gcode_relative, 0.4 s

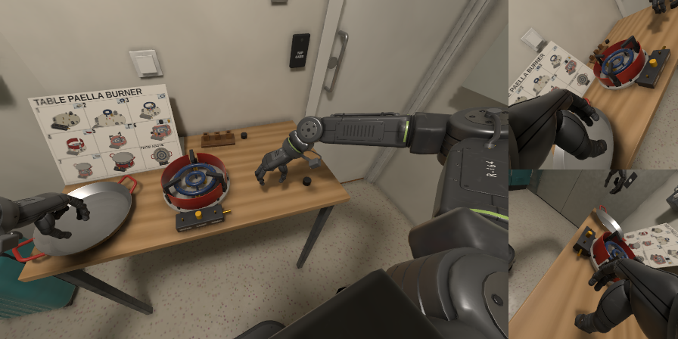R 466 -261 91, 0 0 -100, 36 93 0, 46, tips 13 10 104, 20 68 105, 5 68 105, -9 33 55, -18 33 50. L 481 220 171, 0 0 -100, -83 56 0, 29, tips 10 -19 104, 18 -60 106, 3 -60 105, -8 -34 55, -18 -33 50. Base. Head -26 46. Camera 126 -35 558, 63 -30 -72, -44 -90 0

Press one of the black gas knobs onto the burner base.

T1 G91 G1 X0.3 Y-99.5 Z-17.8 A0.3 B0.0 C-22.0 S45.7
T2 G91 G1 X0.0 Y-0.3 Z0.1 A0.0 B0.0 C0.0 S28.5
